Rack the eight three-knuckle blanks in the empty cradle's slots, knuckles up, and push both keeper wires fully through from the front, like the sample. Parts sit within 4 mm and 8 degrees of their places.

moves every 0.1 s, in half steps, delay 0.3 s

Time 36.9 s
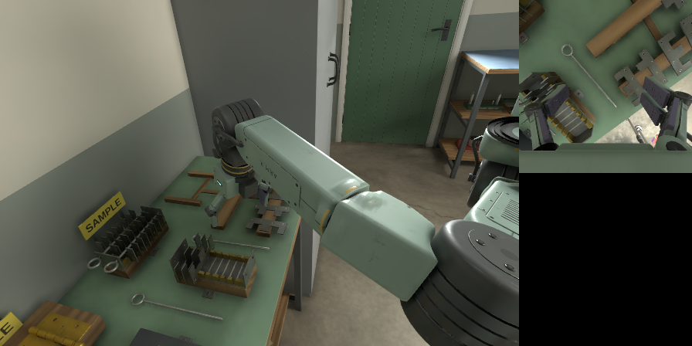C532 R477601374490597522585497553112e535555288

R546512571453550489500
R543512570453550494500
R543514570452548496500
R542514568453548501500
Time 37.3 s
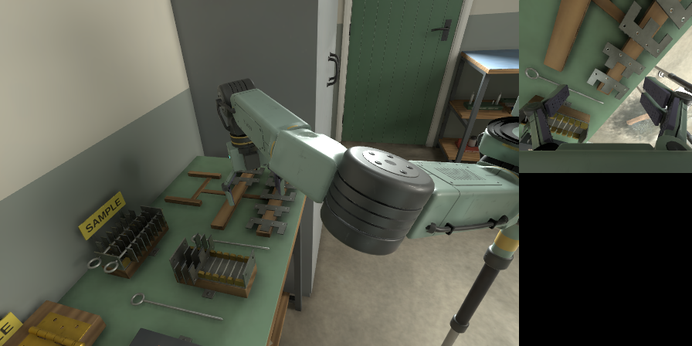C532 R486603389507599490598495521112e522548314

R539518563457544505500
R532522553464538506500e505498609
R522530536477524504500e510492577
R511536519488514502500e506498545
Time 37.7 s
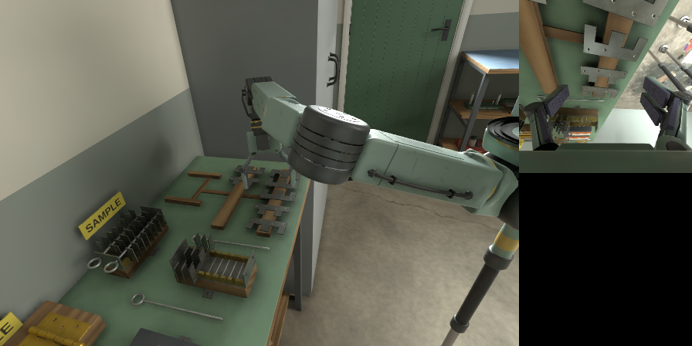C532 R495606403501590456599493487112e516545342

R503530505
R501522502
hold
R500504500
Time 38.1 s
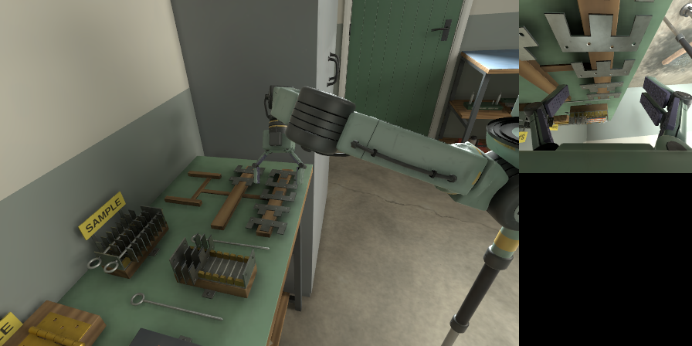C532 R500611411488580441595492470112e517544359

hold
hold
R500506500
R499512498
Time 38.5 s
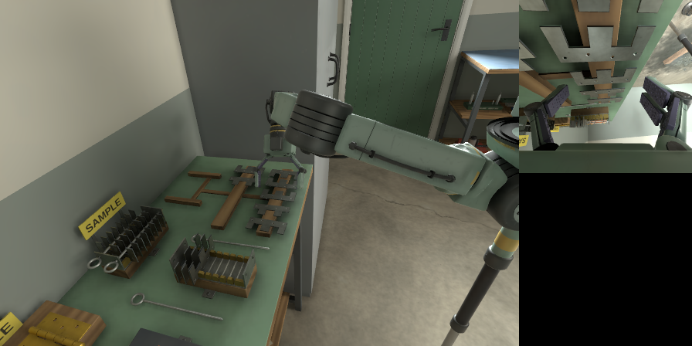C532 R500614411488580441595492469112e517546360

R499520498
R499524498
R499522498
R500516500498502501475
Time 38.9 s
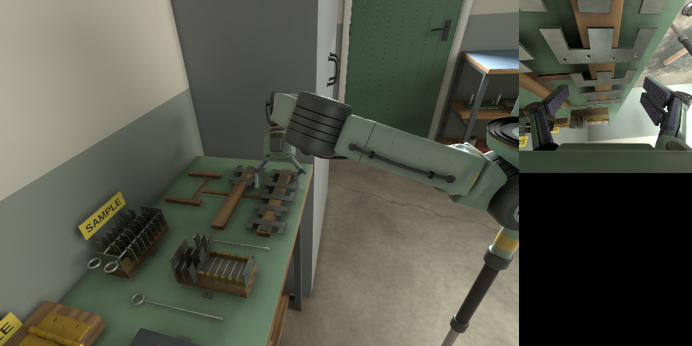C532 R500615411488580441595492469112e517546360

hold
R500502500500500500500
hold
hold
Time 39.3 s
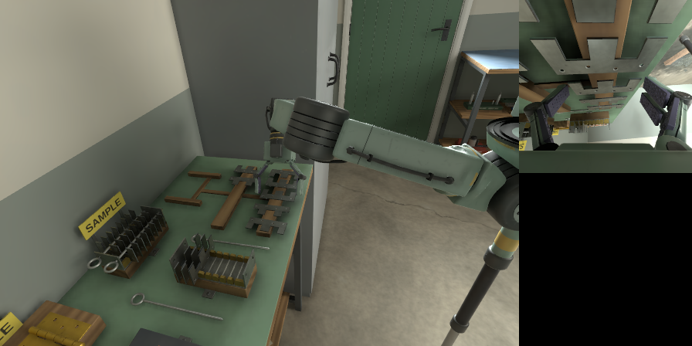C532 R500620411487579441595492469112e516548360

R500500500
hold
R500490500
R499478498502498499500
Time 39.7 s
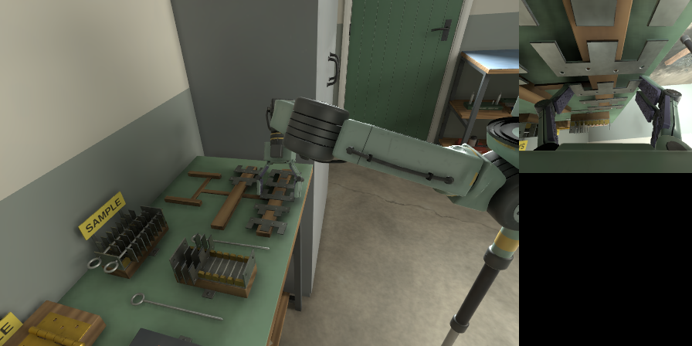C532 R500620411487580441595492469099e516548360

R494462489506492499500
R487454477515484499500
R477454458528472496500
R469460444540462494500
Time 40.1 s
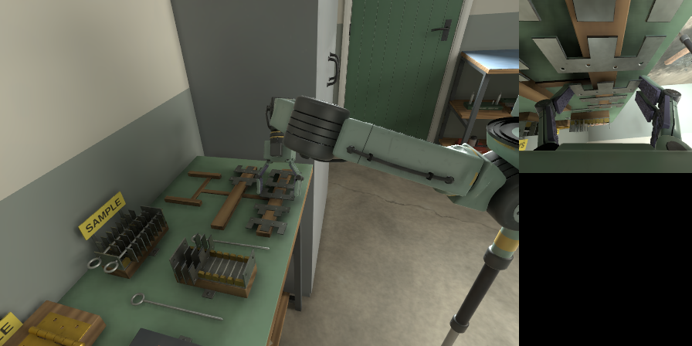C532 R500618411487580441595492469099e516547360

R463466433547454495500
R462470432549452498500
R461474433548452504500
R462476434548452508500e536524362
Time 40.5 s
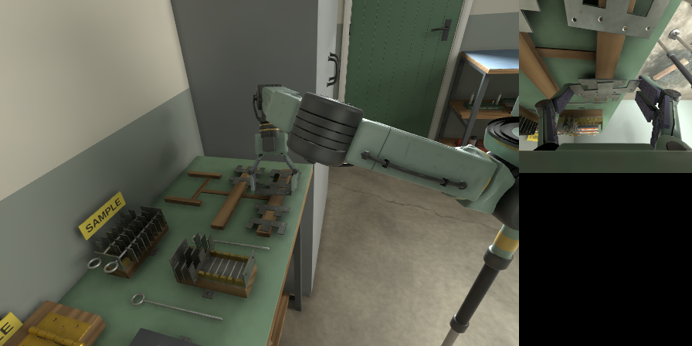C532 R496609403499589455599494485099e517543344

R458478432548452512500e541546359
R457480430547452515500e552546366
R457482430545452519500e566540375
R457482430542450523500
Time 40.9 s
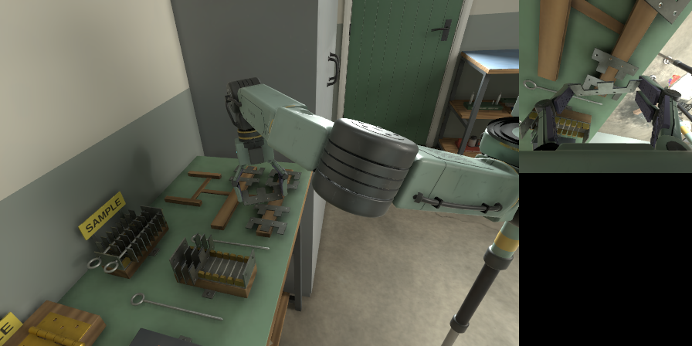C532 R488603390506599489598496518099e523544315

R457484430540450528500
R456486428540452531500
R457488430536454533500
R455490427534452536500
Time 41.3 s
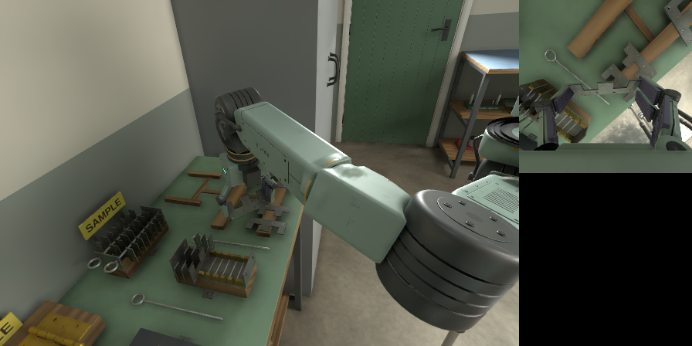C532 R479599376491597521587497549099e535552289

R456494428528452539500
R456496428525452541500e576544451
R462504439520458537500
R471516452515468531500
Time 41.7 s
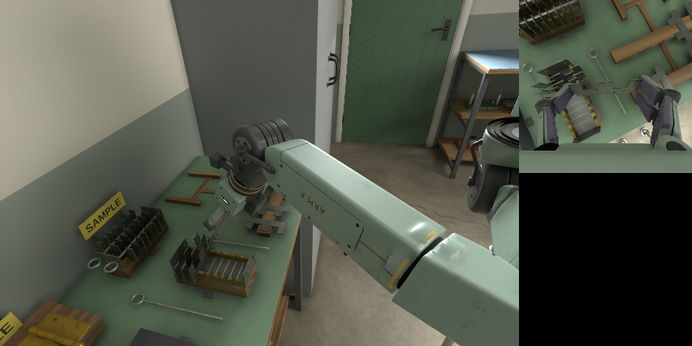C532 R470597361460584537566499575099e553560271

R484532470509480520500
R492540486503490510500
R497536495
R499524498
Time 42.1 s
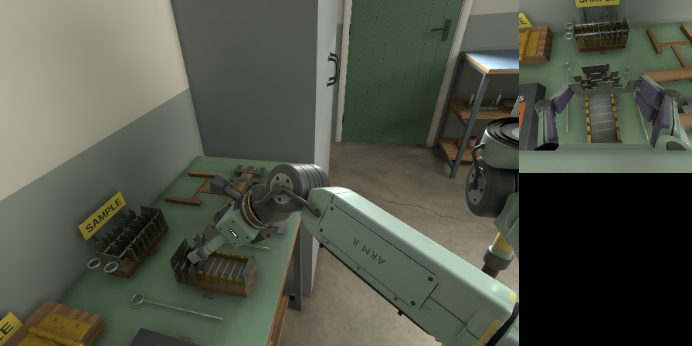C532 R462598348430564532541500591099e566570263

R500512500500500500500
hold
hold
hold
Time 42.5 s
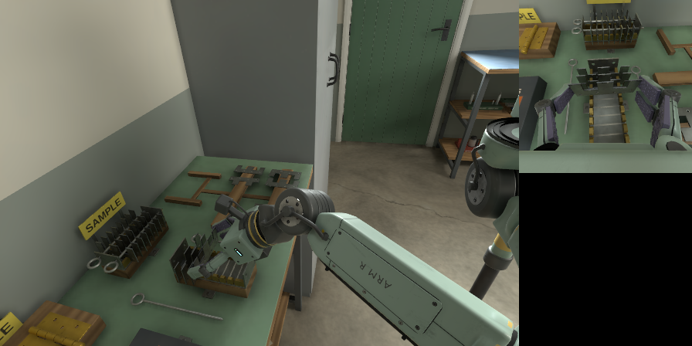C532 R461604346426560529537500593099e568576262

R500506500
R500514500502502499500
R498522501
R497526499502502499500
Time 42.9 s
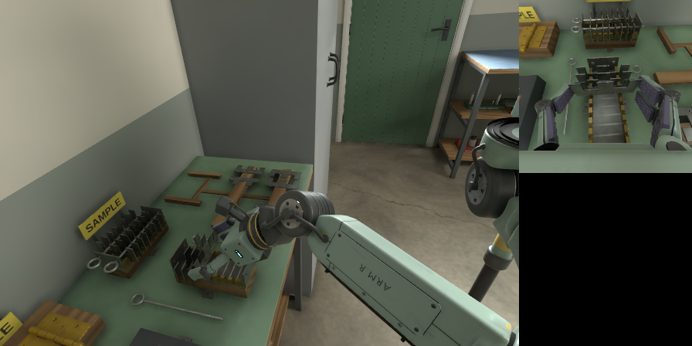C532 R461605346426560529537500593099e568577262

R500524500
R500520500
R500512500
R500506500501502497513
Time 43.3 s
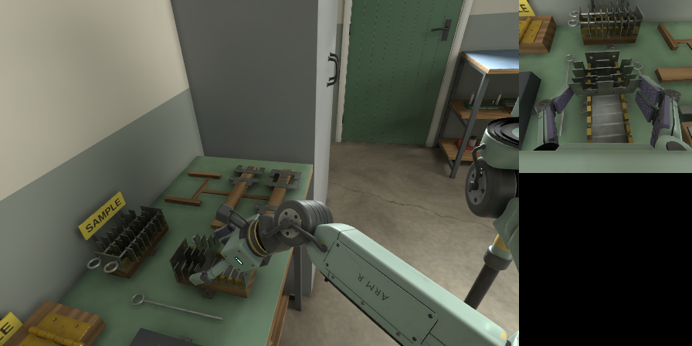C532 R461609346426560531538499593099e568579262

hold
hold
R500500500500500500500
R500498500
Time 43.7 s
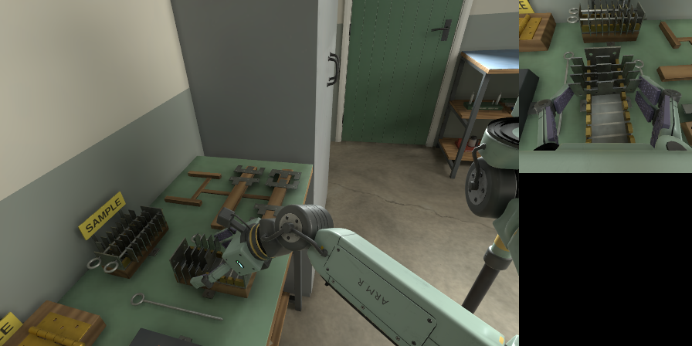C532 R461611346427561531538499593101e568581262

hold
R500498500
R502486499
R503472501
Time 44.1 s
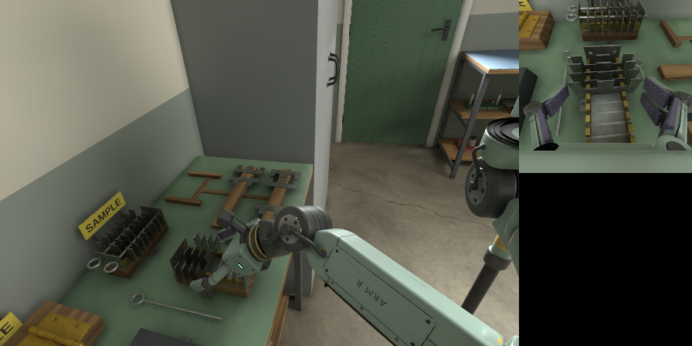C532 R461611347427561531538498593112e568581262

R506454506498504496500
R509444520496510493500e486440508
R512452551492522486500
R517472584487536477500
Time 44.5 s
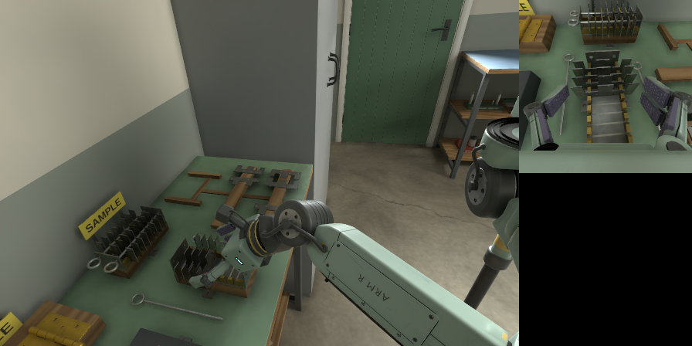C532 R462608347427561531538498593112e568580262

R518492608481546469500
R519500622477550467500
R521506625474552469500
R523508629470554471500
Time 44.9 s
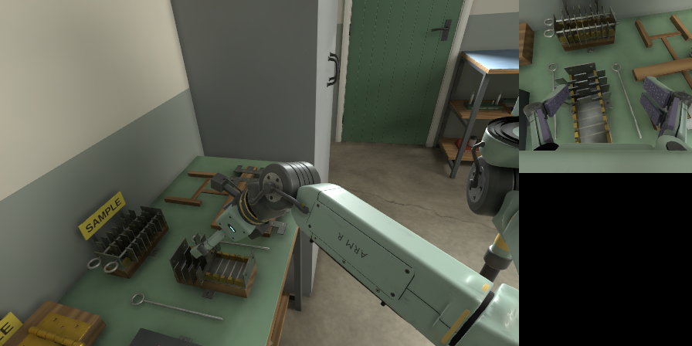C532 R464600359442571539554499584112e561567265

R523510629465556474500
R522510627464554476500
R520510628462554480500
R519512626460554485500
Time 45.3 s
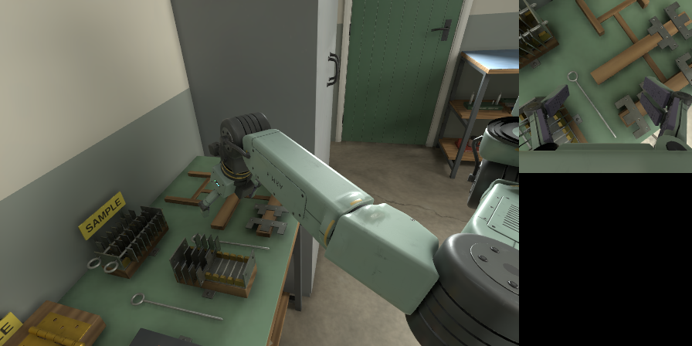C532 R469601385475589538581498558112e538558284

R520514624458554491500
R520514628458556494500
R518516625458554498500
R516516621460552502500
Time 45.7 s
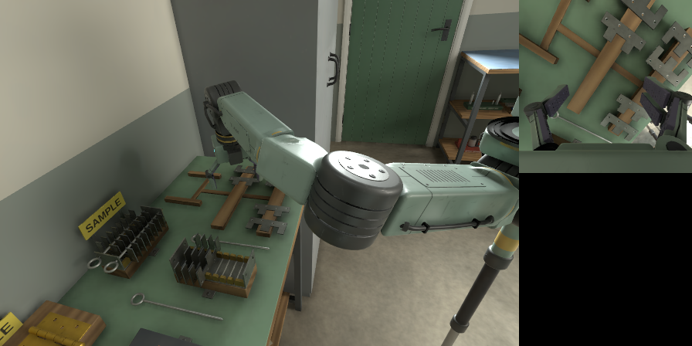C532 R473603410499599517597497523112e519553316

R516520612463548507500
R513524602467544507500
R508534573477532508500
R504540541488518507500
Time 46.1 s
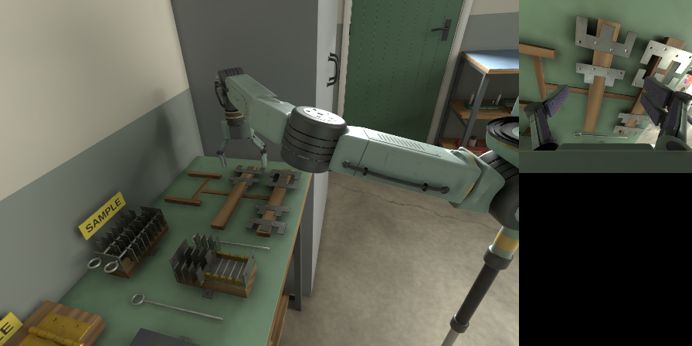C532 R476606435502599487599496486112e514552357

R498536513496506505500
R497524504
R498514501
hold
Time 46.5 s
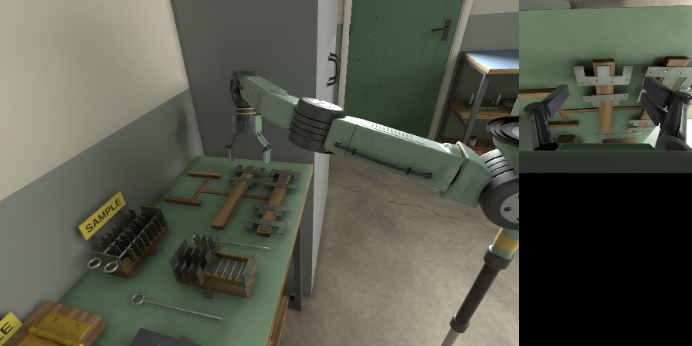C532 R478613448495596473594496467112e520556383

hold
hold
R499504498
R498510496
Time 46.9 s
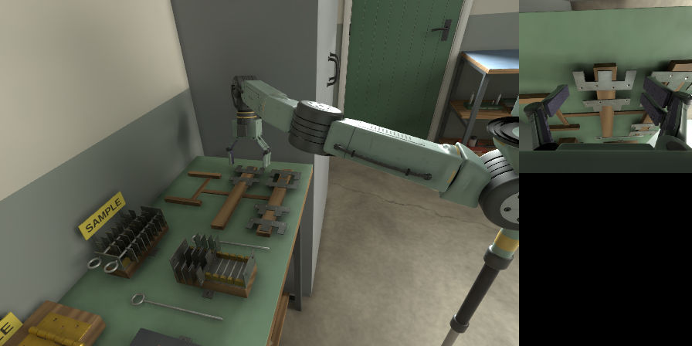C532 R478615448494596473594496467112e520558383

R497518495
R498524496
R499522498
R500516500500500500475
R500508500
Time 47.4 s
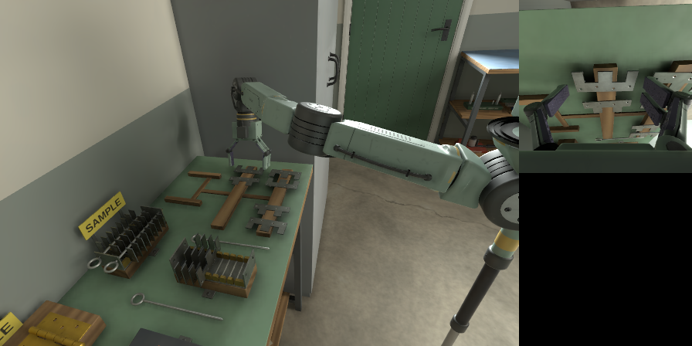C532 R478617448494596473594497467112e519559382

hold
hold
hold
hold
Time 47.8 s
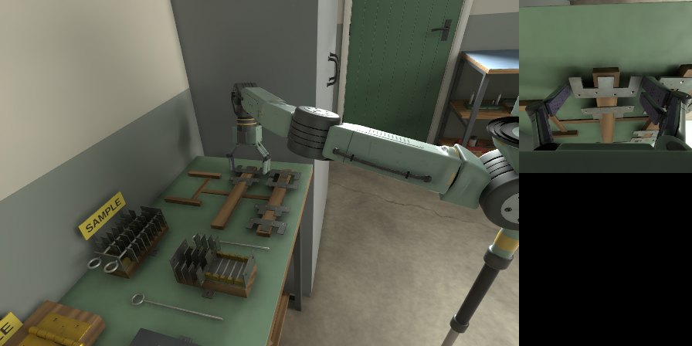C532 R478621447494596473594497467107e519560382

R500498500
R500490500
R499478498
R499462485506492499500
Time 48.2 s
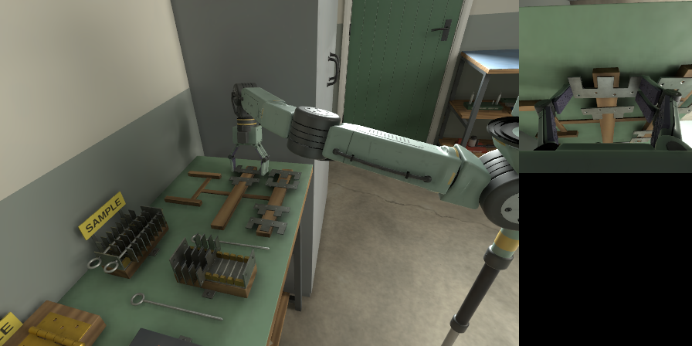C532 R478621447494596473594497467099e519560382

R497454465514484497500
R492454436528472494500
R490462414539462492500
R488466395546452493500
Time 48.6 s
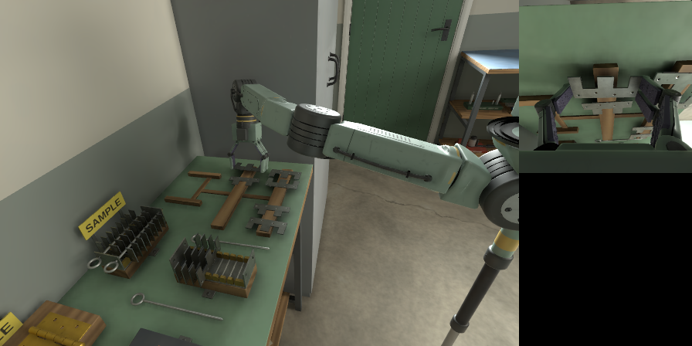C532 R478617447495596474595497469099e519558380

R488470390550450495500
R487474389551450502500
R487476389550450504500
R487478389549450510500
